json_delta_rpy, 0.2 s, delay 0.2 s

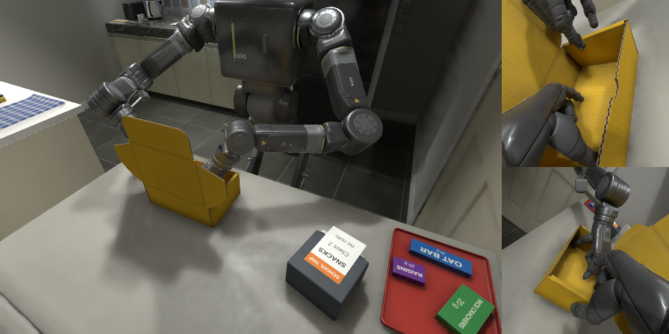R 462 -84 93, 0 15 -99, -3 99 15, 30, tips 16 16 124, 15 78 126, 7 43 68, -10 40 61, -22 40 55. L 464 52 13, 1 -1 -100, -67 74 -1, 70, tips 16 13 122, 16 -102 125, 6 -43 74, -10 -40 66, -21 -39 60. Base. Camera 860 433 537, -68 -39 -62, -48 88 -3

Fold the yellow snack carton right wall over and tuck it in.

{"right": {"position": {"x": 0.4, "y": 22.1, "z": 11.4}, "rotation": {"roll": 5.0, "pitch": 0.2, "yaw": -0.1}, "grip": 0.71, "thumb": {"thumb_x": 0.1, "thumb_y": -8.9, "thumb_z": -2.0}, "index": {"index_x": -0.5, "index_y": 8.7, "index_z": -2.1}, "ring": {"ring_x": 0.3, "ring_y": -0.2, "ring_z": 1.5}, "little": {"little_x": -0.3, "little_y": 0.3, "little_z": 2.3}}, "left": {"grip": 0.57}}
